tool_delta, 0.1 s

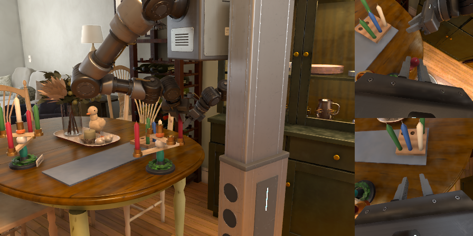R 35 399 1478, -60 77 24, 37 0 93, 30. L 12 317 1301, 21 74 64, 95 0 -31, 18. Base. Camera 525, 0 23 97, 100 0 0

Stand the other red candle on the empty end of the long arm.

R500501501500500500500 L490500511500499500490 B500500500
